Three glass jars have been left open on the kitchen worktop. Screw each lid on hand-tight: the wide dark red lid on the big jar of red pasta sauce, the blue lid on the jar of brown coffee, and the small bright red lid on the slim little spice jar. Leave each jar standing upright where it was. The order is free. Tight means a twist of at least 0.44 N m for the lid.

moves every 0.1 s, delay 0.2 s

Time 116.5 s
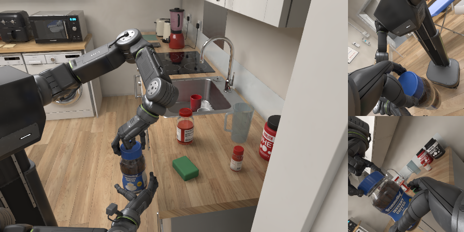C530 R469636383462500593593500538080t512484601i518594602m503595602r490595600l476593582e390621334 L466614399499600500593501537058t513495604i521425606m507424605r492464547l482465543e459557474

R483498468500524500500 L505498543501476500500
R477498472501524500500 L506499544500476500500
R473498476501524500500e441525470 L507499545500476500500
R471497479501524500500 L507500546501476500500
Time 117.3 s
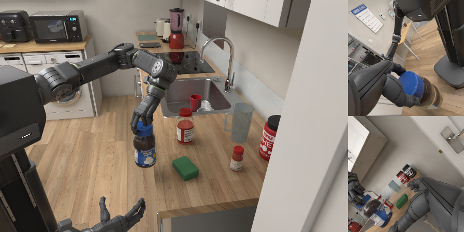C530 R461635365511501599599500489080t512484601i518594602m503595603r490595600l476592583e359634313 L472615428499600499561501579058t515495605i520425605m506425605r492464547l482465543e445577504

R490499494500506500500e486502495 L500498512501493500500e484456505
R489499495500506500500e487501496 L500498515501492500500e483459505
R488499496500507500500e486501495 L500497517500492500500
R484498493500511500500e479499493 L502498523500489500500
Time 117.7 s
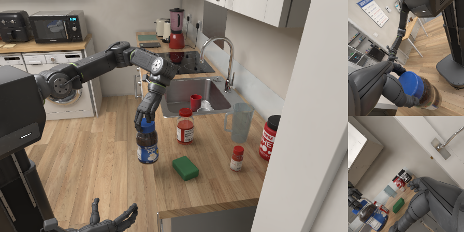C530 R457635362523500597597500477080t512484601i518594602m503595603r490595600l476592583e350635309 L473615433499600500551501586058t514495605i520425605m506425605r492464547l482465543e439568507

R479498488500516500500e470497489 L504499532500483499500
R473498484500521499500e463493486 L505499540501478499500
R469497483501523499500e463491485 L505498544501476499500
R468498483501524499500e465490487 L506498545501476500500t501462492i499519499m500519497e468487511
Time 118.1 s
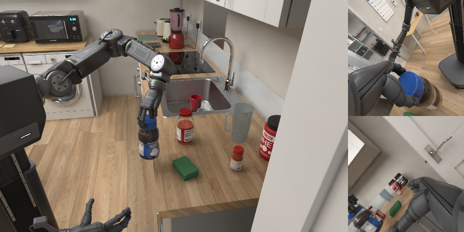C530 R453635360534501594594501466080t512484601i518594602m503595603r490595600l476592583e344634307 L475615439499600499541501591058t514495605i520425605m506425605r492464547l482465543e433562509

R469498483501523500500e468491490 L507499545501476500500e470496512
R471498484500523500500 L508500545501476500500e472501512
R471499484500523500500 L507500545501476500500e473501511
R473498485500522500500 L507499544501476500500e474503510
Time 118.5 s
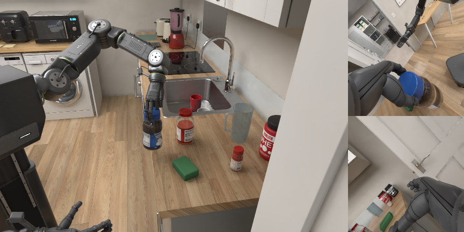C530 R442634353561500579579500439080t512484601i518594602m503595603r490595600l476592583e329630302 L478616457500600499509501600058t513495605i521425605m506425605r492464547l482465543e419555515

R476498487500519499500 L506498544500476500500e476504509
R484499492500513499500 L507499544500475500500e478506508
L508499544501475500500e480503506
R497500499 L510499543501476500500e485500503
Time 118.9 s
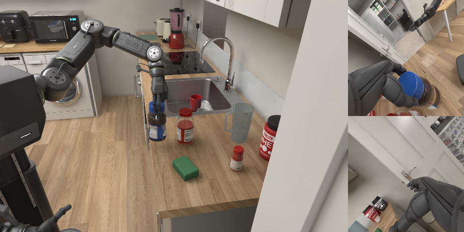C530 R435634348577501563563500423080t512484601i518594602m503595603r490595600l476592583e323630302 L481616470500600499484501599058t512495605i521425605m506425605r492464547l482465543e412556517

L513499542501476500500t504462491m499519496e489500502
R498499499 L517499540501476500500e495505503
R498499499 L521499538501476500500e500505502
L525499535500476499500e507502500
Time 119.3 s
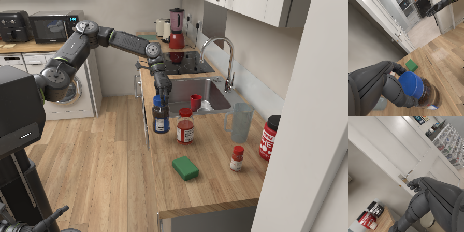C530 R434634347581500558558500419080t512484601i518594602m503595603r490595600l476592583e321631303 L486617487499600499453501588058t512495605i521425605m506425605r492464547l482465543e406558519

L529499532500475499500
L533499527501475499500
L536498524501475500500
L538498521501476500500
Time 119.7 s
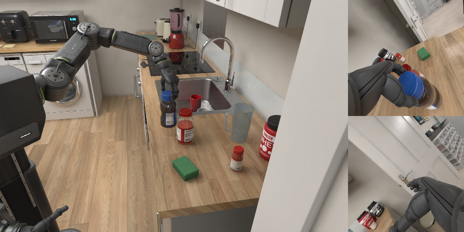C530 R433634347581500559559500419080t512484601i518594602m503595603r490595600l476592583e321631303 L494618498500600499433501574058t513495605i521425605m506425605r492464547l482465543e408558519

L539498520501476499500
L540498520501476499500
L539499519501475499500
L539499519500475499500
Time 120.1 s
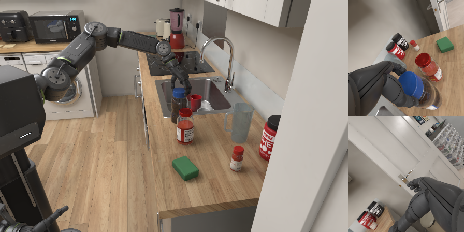C530 R434634347581500559559500419080t512484601i518594602m503595603r490595600l476592583e321631303 L509618507499600499412500548058t513495605i521425606m506425605r492464547l482465543e418558516

L539498518501475498500e533504485
L540498519501476499500e535509483
L540499519501476499500e537513481
L539501518501476499500e537519481
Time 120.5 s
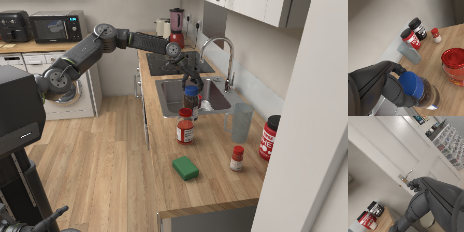C530 R433634347581500559559500419080t512484601i518594602m503595603r490595600l476592583e321631303 L521618513499600499403499524058t513495605i521425606m506425605r492464547l482465543e426560513

L537504517501476499500e537522478
L532509517500478499500e536522475
L527515516500480499500
L519519512500484499500
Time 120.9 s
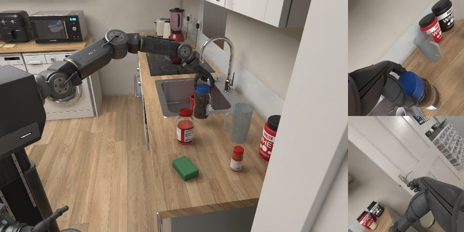C530 R434634347581500559559500419080t512484601i518594602m503595603r490595600l476592583e321631303 L535619519499600500400499497058t513495605i521425606m506425605r492464547l482465543e439565506

L511519507
L504517503
L500514501
L497510500
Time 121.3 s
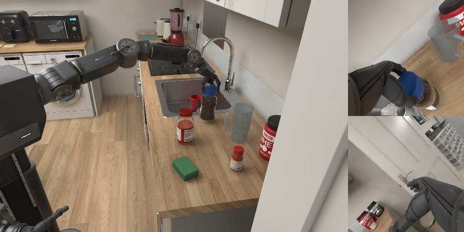C530 R434634347581500559559500419080t512484601i518594602m503595603r490595600l476592583e321631303 L543625524499600499403499477058t513495605i521425606m506425605r492464547l482465543e449572498

L497505499
L497500499
hold
Lt504462491i498520498
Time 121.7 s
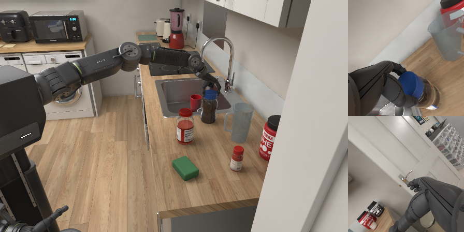C530 R433634347581500559559500419080t512484601i518594602m503595603r490595600l476592583e321631303 L544630524500600499403500476058t513495605i521425606m506425605r492464547l482465543e451574497

hold
hold
hold
L498501499t502480498i499510500m500510499
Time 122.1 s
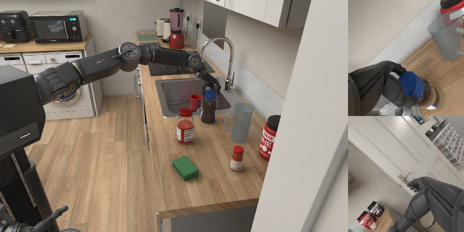C530 R433634347581500559559500419080t512484601i518594602m503595603r490595600l476592583e321631303 L544630524500600499403500476058t513495605i521425605m506425605r492464547l482465543e451575497

L498500499t499500500i500500501m500500501
Lt500501500i500499500m500499500
Lt500501500i500498500m500498500
Lt500501500i500498500m500498500
Lt500501500i500497500m500497500
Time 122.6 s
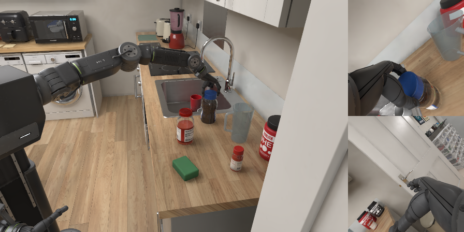C530 R433634347581500559559500419080t512484601i518594602m503595603r490595600l476592583e321631303 L544630524500600500403500476062t513498604i521424606m506423605r492464547l482465543e451575497

Lt500509499i500492500m500492500r500500502l500500501
Lt500511499i499490499m500489500r500501503l500502504
Lt499508500m500492500r500502506
Li499498499m500498499l500501502
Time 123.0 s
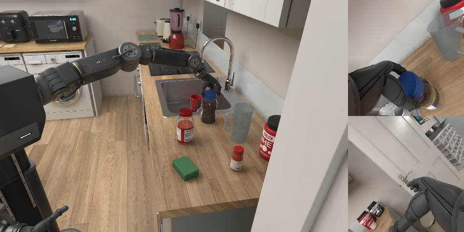C530 R433634347581500559559500419080t512484601i518594602m503595603r490595600l476592583e321631303 L544630524500600499403500476074t513503604i521416606m506417606r492464548l482465544e451575497

Lt500499501i500502501m500502500r500500503l500500501
Lr500500502l501500501
L498497499i500501500r500500502
Lt500499500l500500501
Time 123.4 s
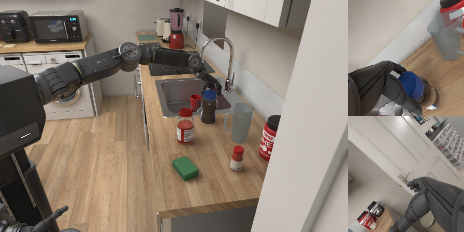C530 R433634347581500559559500419080t512484601i518594602m503595603r490595600l476592583e321631303 L544630524500600499403500476081t513508604i520414605m506414605r492466553l482467547e451575497

L497492499l500500501
L497484500r500500501l500500501
L495474495l500500501
L491465489l500500502
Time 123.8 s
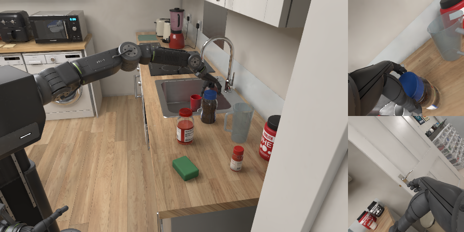C530 R433634347581500559559500419080t512484601i518594602m503595603r490595600l476592583e321631303 L544629524500600500403500476081t513507604i520414605m506414606r492466555l482467548e451574497

L486462478
L478467468e471461515
L470476459e468453510
L464484454500500500500e469447502
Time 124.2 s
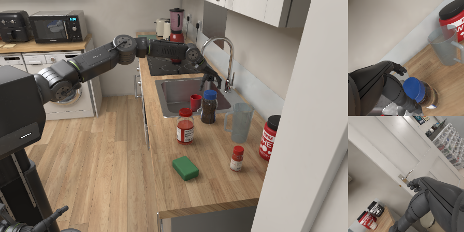C530 R433634347581500559559500419080t512484601i518594602m503595603r490595600l476592583e321631303 L542618519500600500403500477081t513507604i520414605m506414606r492466556l482467550e446568500

L462489452
L462491450
L464492451
L469492456
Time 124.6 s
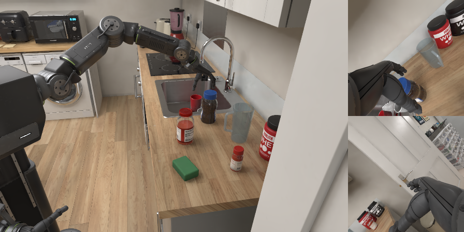C530 R433634347581500559559500419080t512484601i518594602m503595603r490595600l476592583e321631303 L529612502501600500403501476081t513507604i520414605m506414606r492466556l482467550e434546501

L475494465
L484496479
L492498490
hold
